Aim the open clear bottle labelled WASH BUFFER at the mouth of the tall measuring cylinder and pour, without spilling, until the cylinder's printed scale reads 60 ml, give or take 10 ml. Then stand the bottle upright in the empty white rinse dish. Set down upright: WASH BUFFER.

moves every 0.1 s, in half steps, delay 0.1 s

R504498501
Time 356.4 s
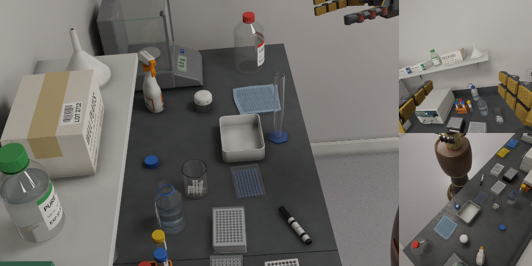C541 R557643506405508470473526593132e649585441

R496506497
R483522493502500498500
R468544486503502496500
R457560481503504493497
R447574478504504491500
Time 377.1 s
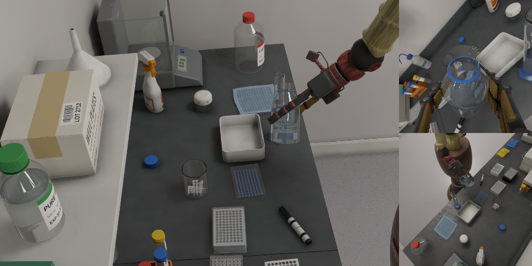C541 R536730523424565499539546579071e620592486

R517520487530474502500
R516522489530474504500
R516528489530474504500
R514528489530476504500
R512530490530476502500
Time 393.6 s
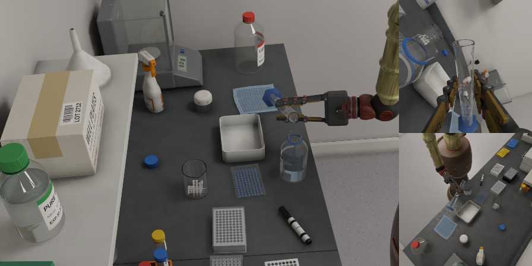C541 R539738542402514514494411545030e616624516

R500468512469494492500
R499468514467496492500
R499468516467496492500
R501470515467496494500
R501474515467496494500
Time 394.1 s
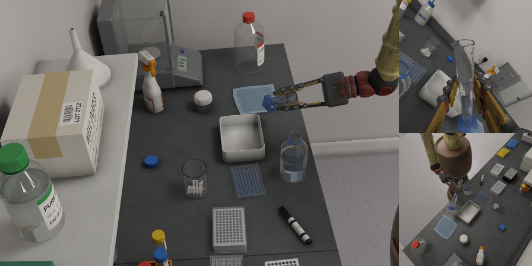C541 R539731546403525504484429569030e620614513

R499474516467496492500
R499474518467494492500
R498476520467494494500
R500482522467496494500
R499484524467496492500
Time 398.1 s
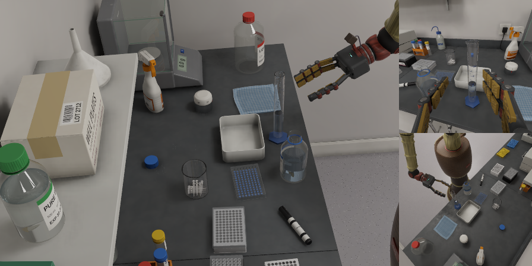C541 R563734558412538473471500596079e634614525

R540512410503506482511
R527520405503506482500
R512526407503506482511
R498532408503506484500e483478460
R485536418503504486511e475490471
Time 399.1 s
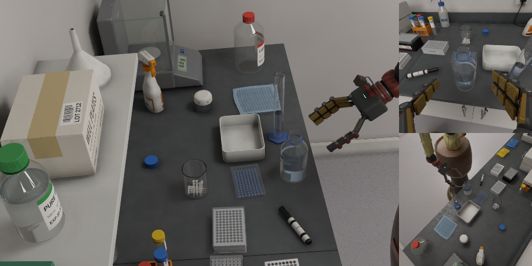C541 R564747523420557483480500598114e628607510

hold
hold
hold
R487506495
R473518493
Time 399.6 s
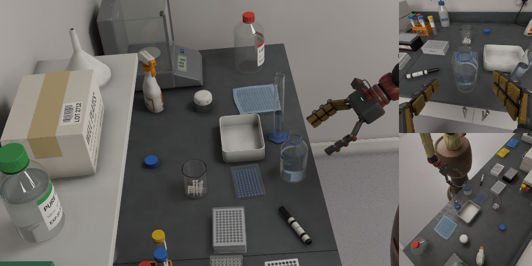C541 R563748522420557483480500598114e627608510

R457528490
R449532488502500500495
R444538485
R442540485500500500491
R448536486
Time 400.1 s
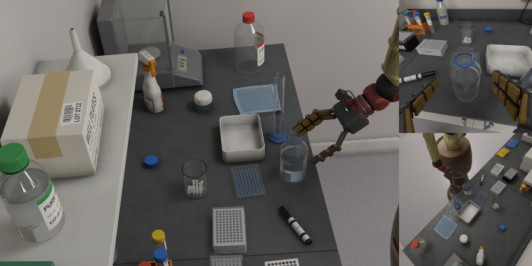C541 R551757520420558483479500598114e614616513

R458528488500502502486
R471520492
R481512492
R491504496
hold
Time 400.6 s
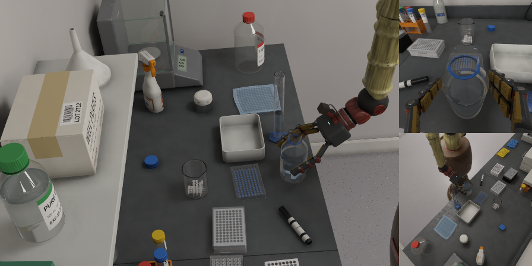C541 R541764518420557483480501598100e607622514

hold
R502496498502500500462
hold
hold
hold
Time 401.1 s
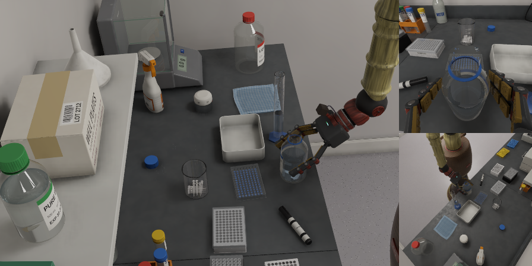C541 R541764518420557483480500598097e607621514

hold
hold
hold
hold
hold
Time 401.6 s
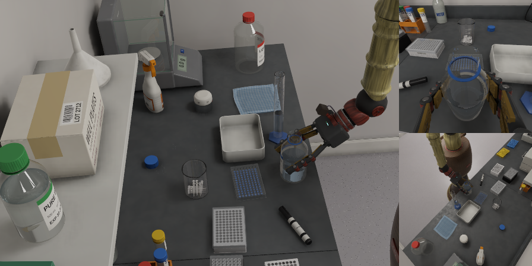C541 R541764518420557484480500598071e607621514

hold
hold
hold
R502486498
R502472498
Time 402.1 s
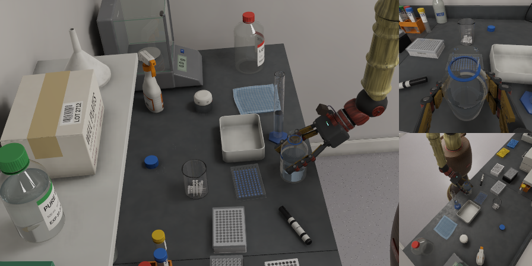C541 R541764518420557484480500598070e607621514

R502452500500500500500
R504438499
R502422500
R502414500
R501412504
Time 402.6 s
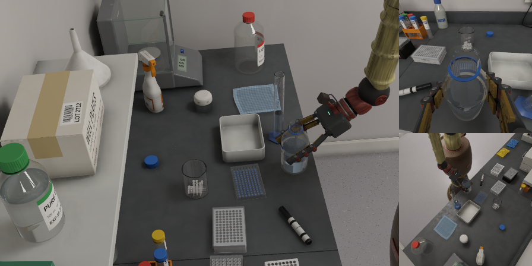C541 R541750518420557484480500598070e614608504

R500416508
R500426510
R500442510
R501466506
hold
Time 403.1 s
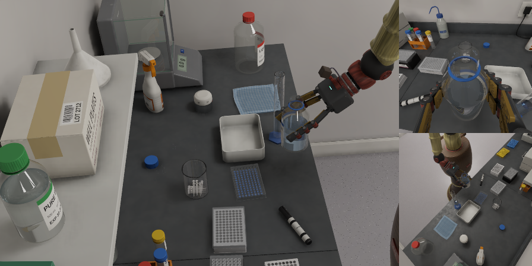C541 R541733520420557484480500598070e621598494

hold
hold
R500484500494504499500
R498474500490510498500
R496468501484516497500
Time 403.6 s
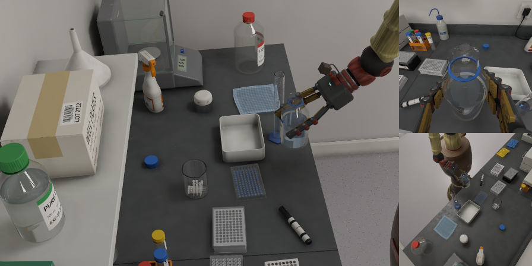C541 R541731521420557484482503598070e621597493

R494470501480520496500
R491468504476522497500
R488468508474526497500
R488470510474528497500
R486474508474528495500
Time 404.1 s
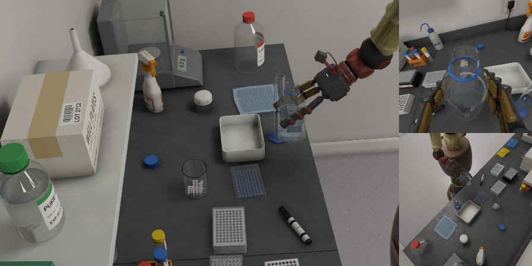C541 R538725523419557489502522597070e623593488

R484476507473526495500
R484478509473526495500
R484478511472528497500
R486480511474528497500
R486482511474528497500
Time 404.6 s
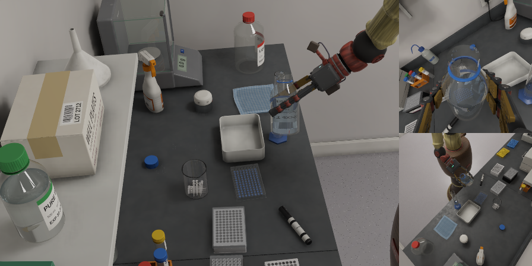C541 R533720525419559495527544586070e623591484

R484486511473528495500
R481486513473528495500
R483488513472526497500
R483490515474526497500
R483492515472528497500
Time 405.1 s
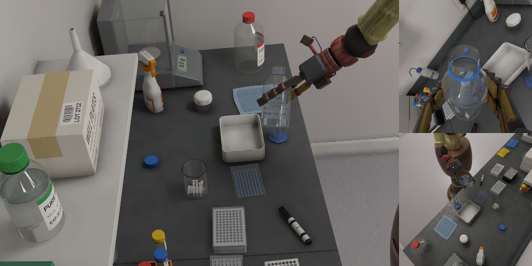C541 R528718529421562500548561564070e621590483

R484494517473528495500
R486496518473528495500
R486498522474526495500
R487504524474526497500
R493506523476524497500
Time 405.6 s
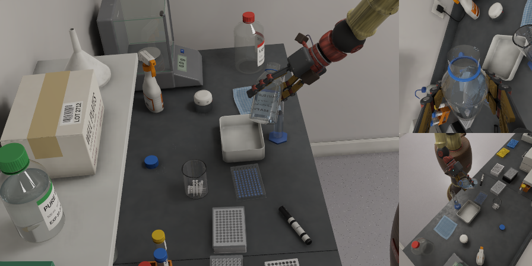C541 R523718535425566504563570534070e618590485

R500506520480520496500
R506502513486514497500
R507502507490510498500
hold
R502496500498502500500
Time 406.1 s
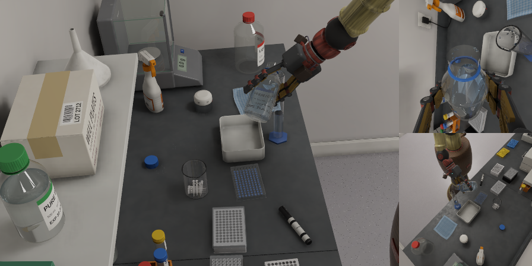C541 R523721539427568505568572515070e616591487

R502494498
hold
hold
R505494497498500502500
R505496497494502501500
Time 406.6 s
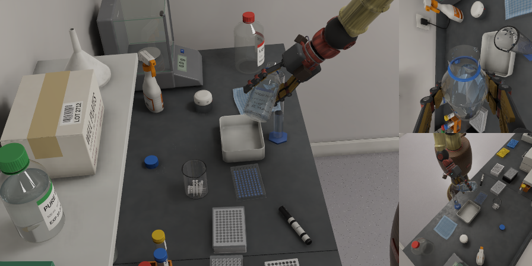C541 R523721539427569505568571514070e616591488

R507498497490502500500
R509500498488502500500
R510502500484504499500
R512504500482506499500
R514504503480504498500
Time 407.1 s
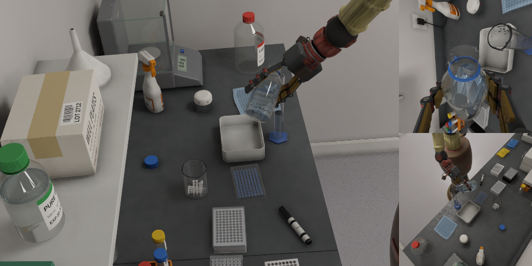C541 R524722540428569500569572505070e616592490

R514504501480504498500
R510500500482502499500
R506494499485502501500
R505490497487500504500
R505486495487500506500
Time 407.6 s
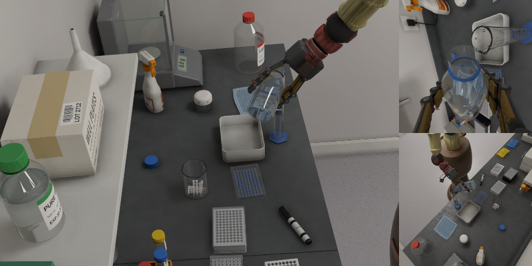C541 R526723540428569491570571492070e615593495

R503486496489500504500
R503486496491500504500
R501490496493500505500
R503490496
R502492498496500501500
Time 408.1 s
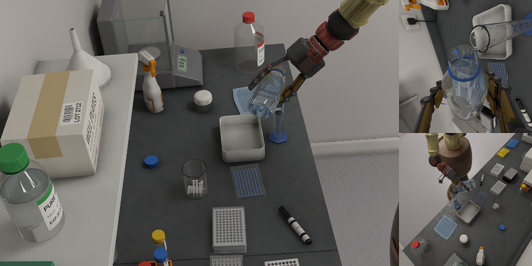C541 R526721540426565486567573486070e616594497

R502492498496500501500
R502494498
hold
R504500499507500497500
R504506499513500494500
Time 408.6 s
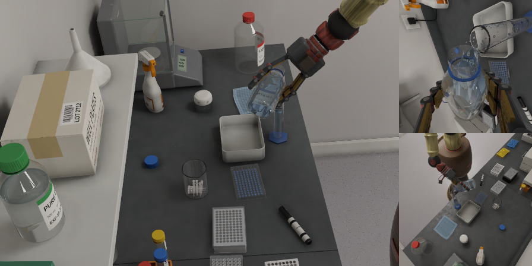C541 R526721540425565484567573484070e616594497

R504508499518500491500
R504506499520500492500
R504500501516500493500
R504494499511500494500
hold
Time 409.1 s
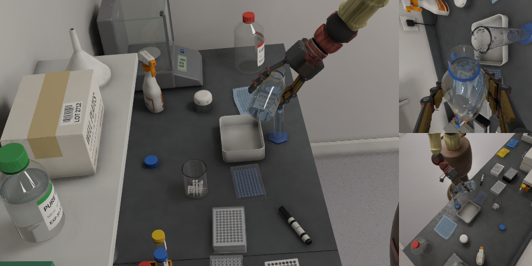C541 R526723541430571495571570495070e616592492

R504494499
hold
hold
hold
hold
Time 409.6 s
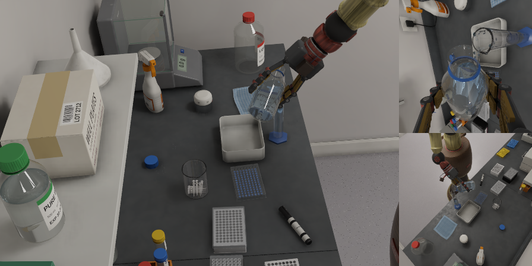C541 R526723541431572496572569497070e616592492

hold
hold
hold
hold
hold
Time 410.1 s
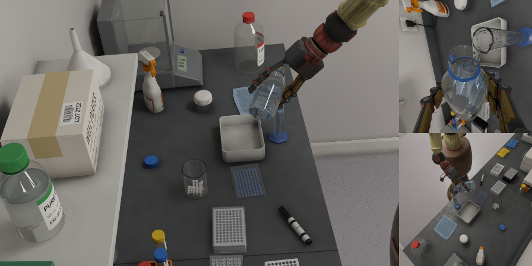C541 R526723541431572496572569497070e616592492

hold
hold
R501494496500502500500
R496490491507502497500
R489488486512502492500
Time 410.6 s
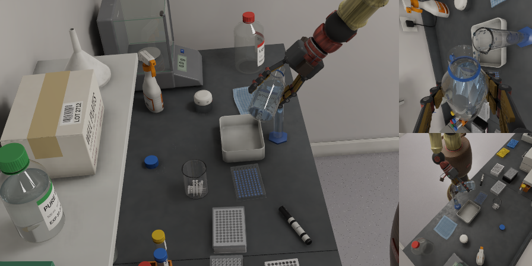C541 R526723541431572496572569496070e616591491

R479488492518502489500
R471492503523504486500
R468500516527504485500
R471506525530504481500
R476512528530504481500
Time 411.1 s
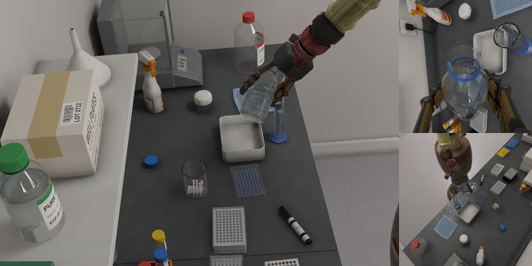C541 R519723542440579513580560508070e612591485

R478510528532506482500
R483512527532506482500
R485516526532504482500
R487518526532504482500
R489520524532506482500
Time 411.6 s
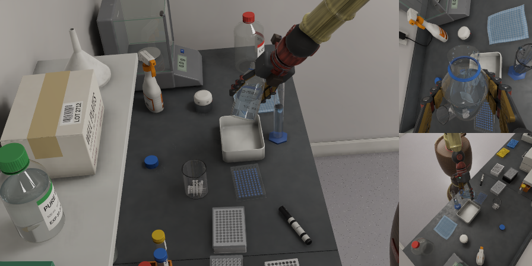C541 R513727550454580538589541519070e602594484

R490522522532506482500
R490526522532504482500
R492530521532504482500
R494532521532504482500
R497536518532506482500
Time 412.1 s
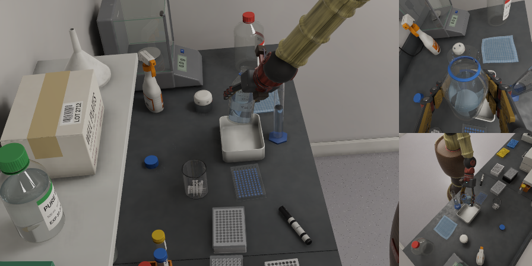C541 R509734556469572562595520524070e587603484

R497542514532504482500
R498554508530504483500
R503566505523504486500
R504574501514502492500
R506572499
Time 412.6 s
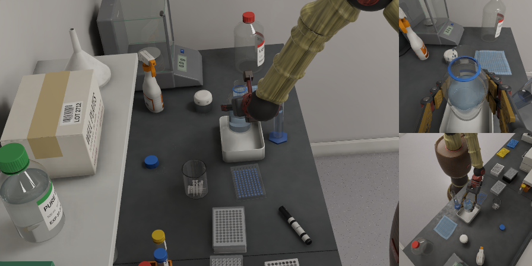C541 R508748560481558579597500523070e569619485

R507558497
R507540497
R505526497
R503518496
R503512496
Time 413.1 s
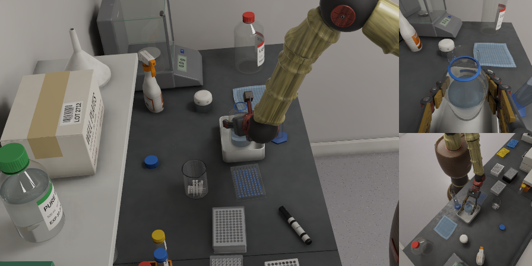C541 R508761560481557580597500524070e564627488

R503508496
hold
hold
R502504498498500500528
hold
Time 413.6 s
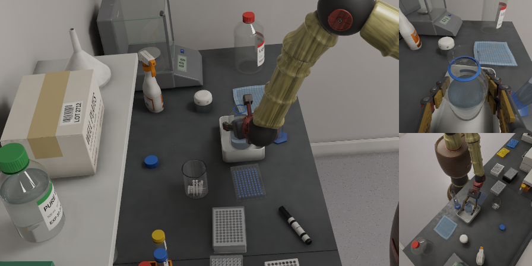C541 R508762559481557580597499524070e563628488

hold
hold
hold
hold
hold
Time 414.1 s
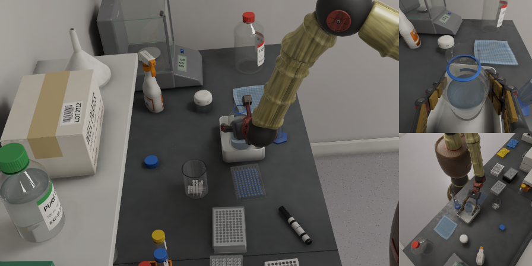C541 R508763560481557580597499524090e563628488

hold
R506492491
R508482479
R511468465502500500503
R511454453
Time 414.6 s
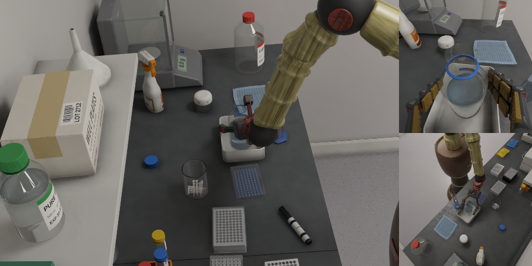C541 R509761557481557580597500524098e564625485

R513440445500500500506
R514426440
R515420442500502500509
R514422448
R512430458500500500506
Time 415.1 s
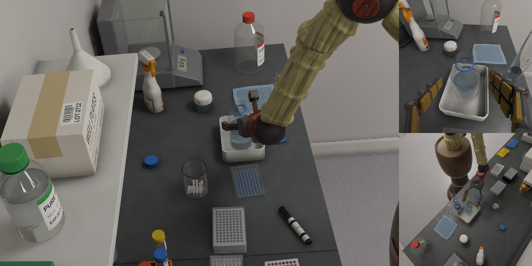C541 R512745543481557580597500524107e574611474

R508440469
R506460479
R504480491
hold
hold
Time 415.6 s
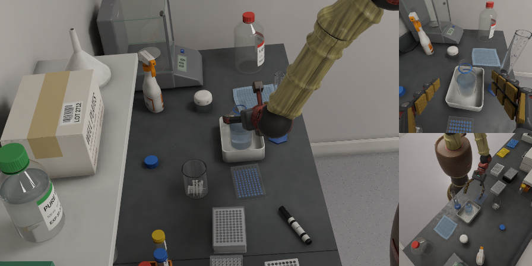C541 R513735537481557580597500524110e579606470

hold
hold
hold
R504496501
hold
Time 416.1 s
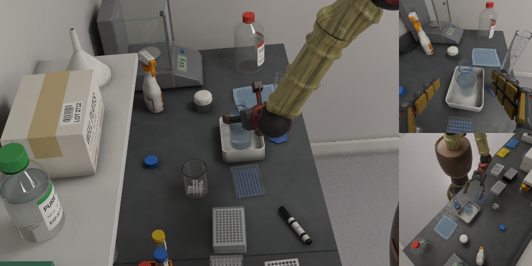C541 R513735537481557580597500524110e579605470

hold
hold
hold
hold
hold
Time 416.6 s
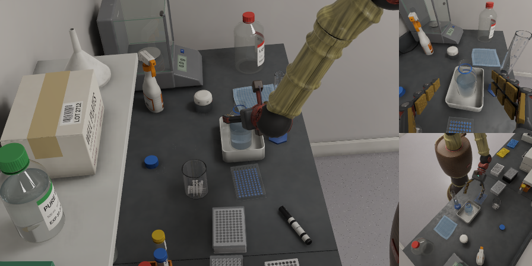C541 R513735538481557580597500524110e579605470

hold
hold
hold
hold
hold
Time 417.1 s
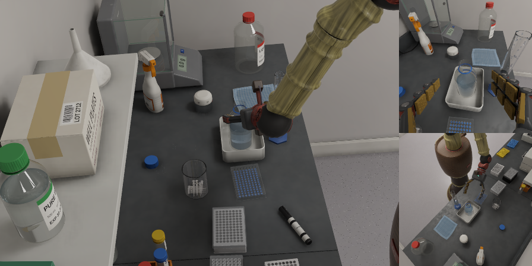C541 R513735538481557580597500524110e579605470

hold
hold
hold
hold
hold
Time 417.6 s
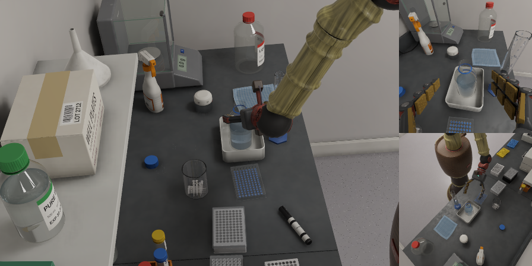C541 R513735538481557580597500524110e579605470

done
